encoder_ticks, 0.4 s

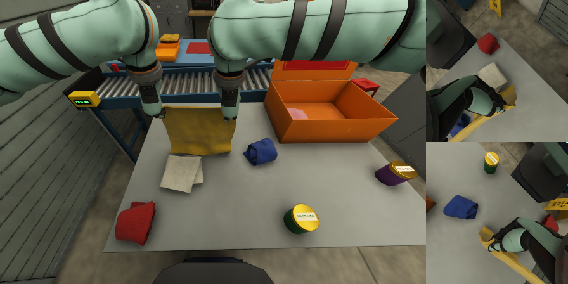R joints 125 45 -88 93 139 -100 -72, 546 -48 215, 69 -6 -72, -72 7 -69, 0, tips 13 36 105, 19 45 106, 4 42 105. L joints 106 59 -64 102 141 -123 -62, 543 153 226, 69 9 -72, 71 9 69, 0, tips 10 -33 105, 18 -37 104, 3 -41 107. Torso joints 150. Base. Head 0 36. Camera 212 1 475, 64 0 -77, 0 -100 0
3473,2563,1048,3105,3629,907,1232,0,13,36,105,19,45,106,4,42,105,3259,2724,1318,3214,3649,649,1338,0,10,-33,105,18,-37,104,3,-41,107,150,0,0,2048,2049,2453

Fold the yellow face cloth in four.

3451,2539,1033,3051,3601,927,1187,0,20,80,77,14,15,88,5,28,97,3227,2695,1326,3165,3602,655,1299,0,19,-73,79,14,-14,88,5,-24,96,149,0,0,2048,2049,2453
